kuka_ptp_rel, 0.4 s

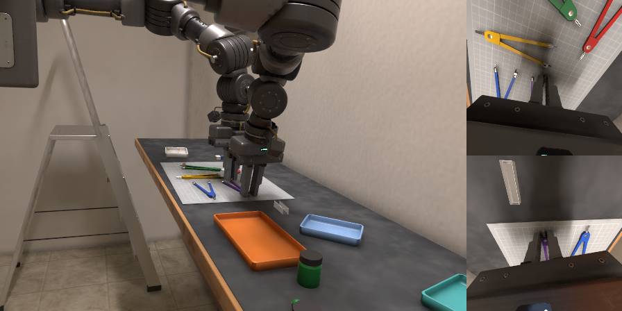R joints 82 25 -99 92 -68 -3 65, 532 -143 17, 0 19 -98, -100 0 0, 14. L joints 93 -13 -123 65 -60 17 77, 546 -35 22, 0 0 -100, 100 -8 0, 7. Torso joints 739. Base. Camera 105 -786 257, 50 84 -21, 87 -50 6

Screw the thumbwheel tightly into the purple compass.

R: PTP_REL {A1 -0.06, A2 0.02, A3 0.00, A4 0.03, A5 0.04, A6 -0.08, A7 -0.01}
R: GRIP(8.2)
L: PTP_REL {A1 0.13, A2 -0.18, A3 -0.26, A4 0.05, A5 0.10, A6 0.25, A7 -46.51}
L: GRIP(0.0)
